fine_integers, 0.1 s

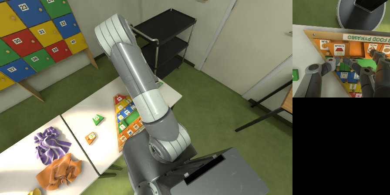R 392 -112 85, 0 1 -100, -32 95 1, 6, tips 0 -16 175, 30 94 176, 0 14 177, -30 95 176. Base. Camera 1 126 946, 47 -24 -85, -45 -89 0
39158,-11195,8484,-5074,31002,141,639,0,-1578,17483,3034,9413,17588,0,1391,17708,-3035,9532,17585,0,0,0

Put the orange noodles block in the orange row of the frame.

38846,-10694,6775,-4564,31157,216,0,0,402,16591,3034,9417,17582,0,-1704,16107,-3034,9499,17599,-17,0,-1
